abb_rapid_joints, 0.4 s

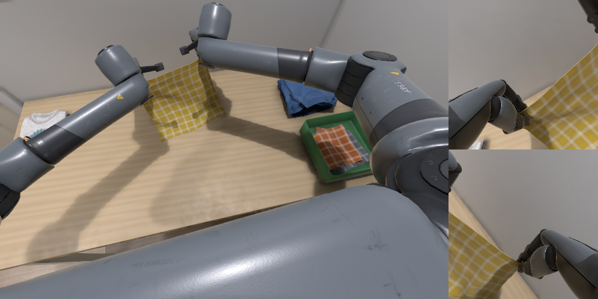R joints 57 42 -64 88 31 -59 54, 710 -105 191, 13 -9 -99, 98 18 11, 0, tips 15 44 123, 24 51 125, 6 51 126, -13 47 121. L joints 46 40 -58 93 19 -71 72, 671 118 157, 10 2 -100, -98 -14 -10, 0, tips 15 -39 124, 24 -50 125, 6 -50 125, -13 -47 121. Torso joints 712. Base. Camera 111 -17 667, 44 -12 -89, -26 -96 0
T_ROB_R: MoveAbsJ [57.0,42.4,-64.4,87.9,31.1,-59.3,54.5], vmax, fine, tool0;
T_ROB_R: g_MoveTo 0.0;
T_ROB_R: Set_thumb [14.6,44.3,123.3];
T_ROB_R: Set_index [23.8,51.0,125.1];
T_ROB_R: Set_middle [5.6,51.2,126.3];
T_ROB_R: Set_ring [-12.6,47.3,120.8];
T_ROB_L: MoveAbsJ [46.1,39.8,-58.3,93.4,19.3,-70.6,72.4], vmax, fine, tool0;
T_ROB_L: g_MoveTo 0.0;
T_ROB_L: Set_thumb [14.5,-38.8,123.6];
T_ROB_L: Set_index [23.7,-50.0,124.8];
T_ROB_L: Set_middle [5.6,-49.8,125.3];
T_ROB_L: Set_ring [-12.6,-47.3,121.2];
Set_torso [712.2];
Set_base [0.0,0.0,0.0];

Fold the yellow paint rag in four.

T_ROB_R: MoveAbsJ [56.5,39.4,-66.2,81.6,29.9,-53.7,54.0], vmax, fine, tool0;
T_ROB_R: g_MoveTo 0.1;
T_ROB_R: Set_thumb [20.8,72.0,110.1];
T_ROB_R: Set_index [22.0,33.6,117.6];
T_ROB_R: Set_middle [5.6,39.7,119.9];
T_ROB_R: Set_ring [-12.7,47.3,120.8];
T_ROB_L: MoveAbsJ [45.6,37.3,-59.7,87.2,16.0,-65.8,73.5], vmax, fine, tool0;
T_ROB_L: Set_thumb [20.2,-67.4,110.4];
T_ROB_L: Set_index [22.3,-32.7,116.7];
T_ROB_L: Set_middle [5.6,-39.5,119.8];
T_ROB_L: Set_ring [-13.1,-47.2,121.2];
